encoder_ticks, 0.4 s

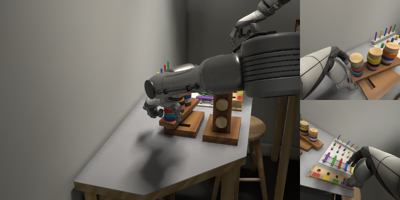R joints 65 75 -45 120 -114 86 -117, 559 -249 207, 0 0 -100, 100 -9 0, 49, tips 13 18 134, 25 83 135, 6 83 135, -11 43 71. L joints 82 57 -97 79 -79 23 -143, 734 143 75, -5 -42 -90, -99 11 0, 71, tips 11 -7 134, 25 -95 136, 7 -95 136, -11 -43 71. Torso joints 660. Base. Camera 382 990 558, 40 -82 -42, -91 -41 -5
2790,2897,1534,3415,749,3021,721,49,13,18,134,25,83,135,6,83,135,-11,43,71,2980,2697,949,2941,1151,2309,421,71,11,-7,134,25,-95,136,7,-95,136,-11,-43,71,660,0,0,2048

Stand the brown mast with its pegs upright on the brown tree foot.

2790,2897,1534,3415,749,3021,721,49,13,19,134,25,83,135,6,83,135,-11,43,71,2980,2691,945,2940,1144,2305,430,71,12,-8,134,25,-95,136,7,-93,136,-11,-43,71,660,0,0,2048
